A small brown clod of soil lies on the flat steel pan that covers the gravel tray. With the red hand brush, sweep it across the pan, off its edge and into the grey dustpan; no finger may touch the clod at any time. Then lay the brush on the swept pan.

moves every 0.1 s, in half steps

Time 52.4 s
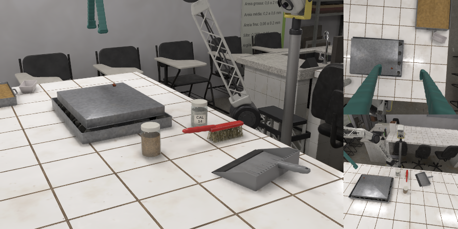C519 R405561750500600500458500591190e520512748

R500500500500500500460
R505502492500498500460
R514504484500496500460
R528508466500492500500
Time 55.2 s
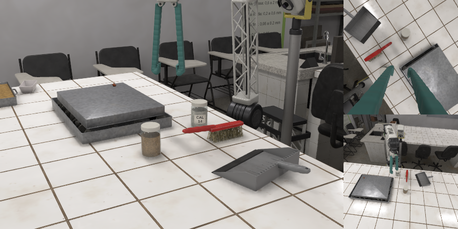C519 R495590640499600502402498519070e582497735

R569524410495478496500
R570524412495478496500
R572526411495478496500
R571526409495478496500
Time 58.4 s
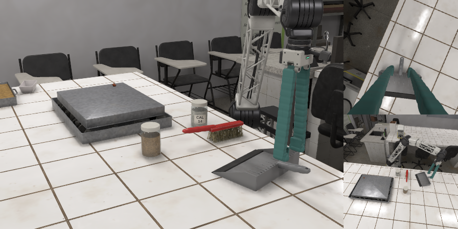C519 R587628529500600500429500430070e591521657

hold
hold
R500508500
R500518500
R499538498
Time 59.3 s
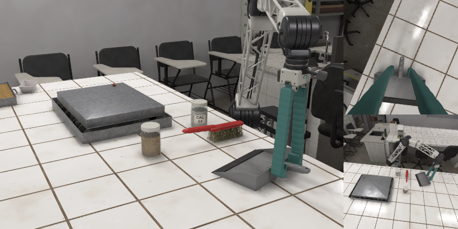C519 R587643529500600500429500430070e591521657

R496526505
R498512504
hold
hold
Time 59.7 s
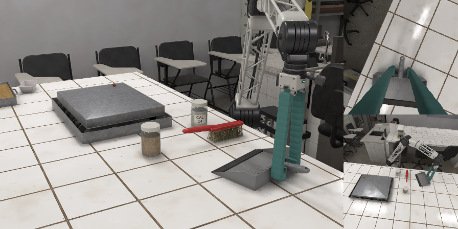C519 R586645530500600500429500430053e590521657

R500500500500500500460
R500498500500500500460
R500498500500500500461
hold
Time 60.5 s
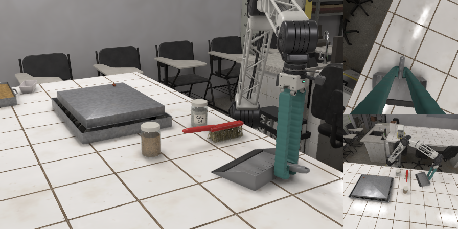C519 R586645530500600500429500430019e590521657

hold
hold
R500488500
R492476498
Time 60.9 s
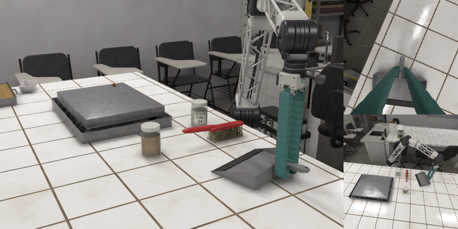C519 R586644529500600499429500430018e590521657

R468466494500498500500
R441466487
R415478480503498501500
R394490473
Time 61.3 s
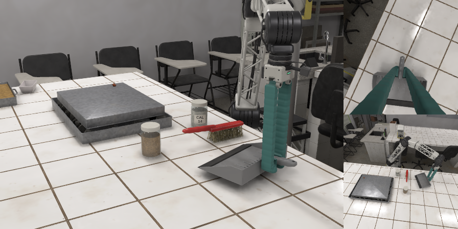C519 R572638526501600500430501429018e585522655

R386498471501498502500
R387498473499498503500
R387498473500498504500
R389500472500498504500
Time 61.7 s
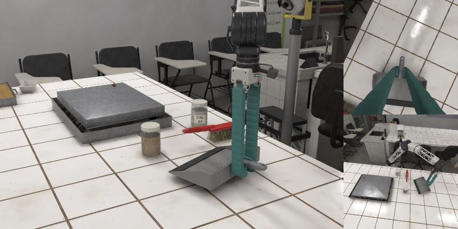C519 R548638520502600500431501428018e574529647

R386500471500498504500
R387500473500498504500
R389500472499498503500
R389500472499498503500
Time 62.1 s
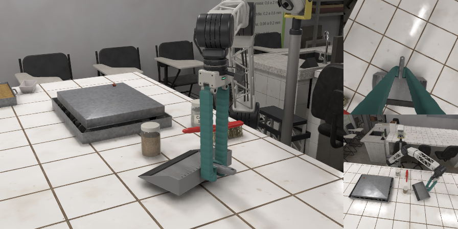C519 R525638514502600500432501427018e562537638

R386500471499498503500
R387500473500498504500
R387500480500498504500
R386500490500498504500
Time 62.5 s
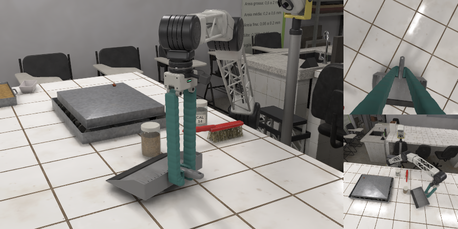C519 R501639509501600500433501425018e548550628

R385498505
R388498520502502503500
R393498540504506507500
R400498555507510507500
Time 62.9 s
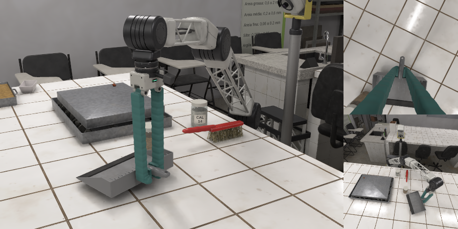C519 R478639514500600501432501427018e535559626

R408496568508512509500
R412498575508512509500
R415496580507510507500
R415494583507510507500
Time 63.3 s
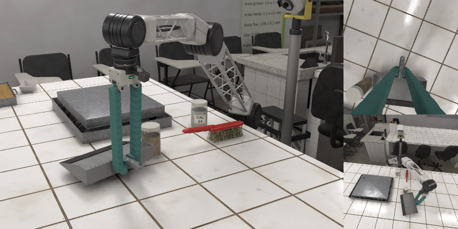C519 R459638530496600506426501433018e528555633

R419494582507510507500
R423496585508510509500
R433494586511510510500
R443492582513514510500
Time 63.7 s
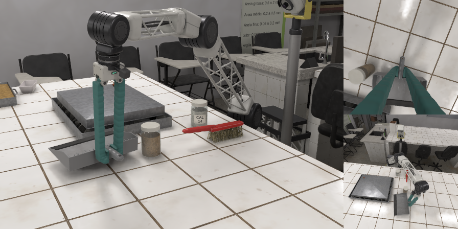C519 R444638548492599511421500439018e523549642

R454492575520518514500
R466492568524520516500
R480494552523518514500
R489494535515512509500
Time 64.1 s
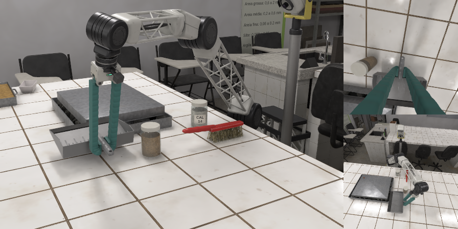C519 R438637560487596523414500449018e523550641

R494498518
R499498506504502502500
hold
hold
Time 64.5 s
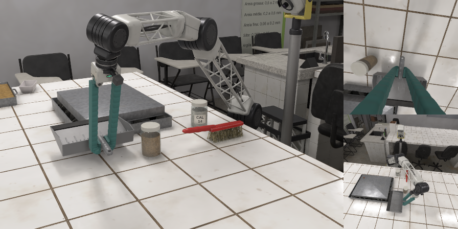C519 R437636562485595527413500452018e523551640

hold
hold
R503506505
R507514512
R510526520
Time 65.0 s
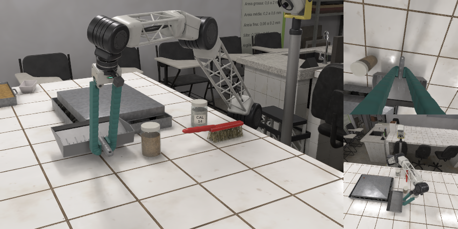C519 R437638562485595527413500451018e523550641

R512534523501500502500
R510534520
R508526514
R502520508
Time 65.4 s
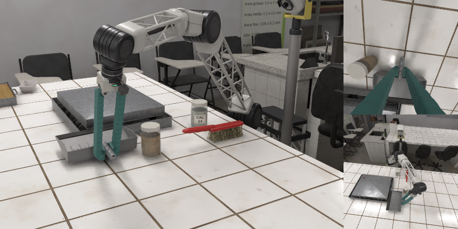C519 R439645567484595527413500451018e526545645

R500516504499500498533
R499510503
hold
hold
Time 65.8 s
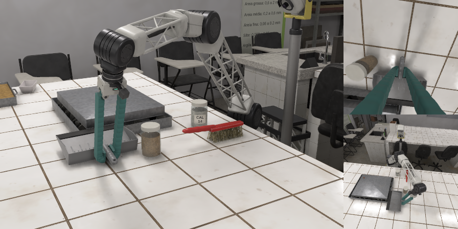C519 R439647567485595528413500451023e526545645

hold
hold
hold
hold
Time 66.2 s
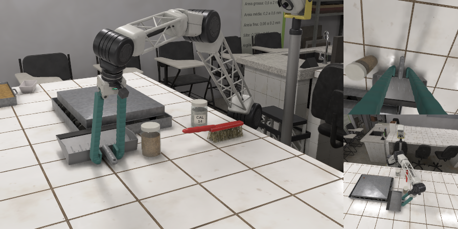C519 R439647567485595527413500451052e526544646

hold
hold
hold
R502490496500500500512
R505476490
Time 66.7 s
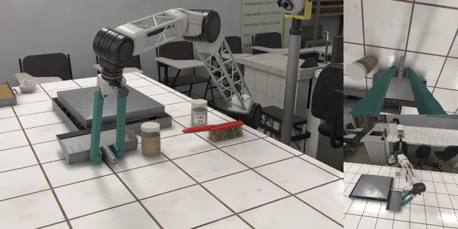C519 R440646567485595527413500451052e526545646

R512456481
R520438479
R528426480500508500500
R531426490497518499500
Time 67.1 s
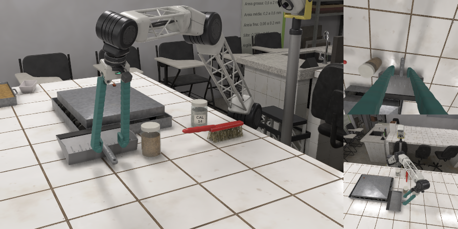C519 R444633562486595527411500455064e527546643

R533430501496528498500
R536434513495534496500
R540444520495536496500
R546452526493538497500
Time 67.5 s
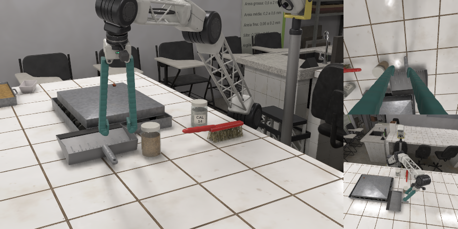C519 R452620565493597525403499477064e527545644

R557464531494538499500
R563472534494536499500
R570484537493536500500
R573492539493538500500
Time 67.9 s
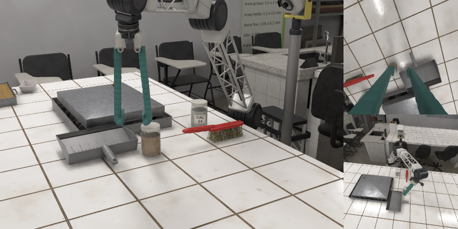C519 R466615573499598521400498504064e534534655

R575494541491538501500
R573498539491536501500
R575496541491536501500
R573500539492536498500
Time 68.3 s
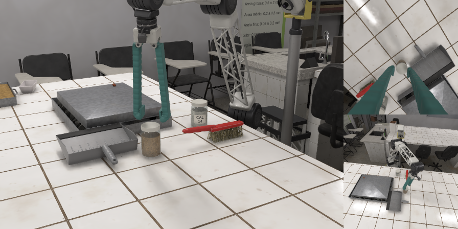C519 R481615581502599515405497530064e546520672

R573500539492536498500
R572502538493538500500
R572506538491538501500
R571512539491536501500
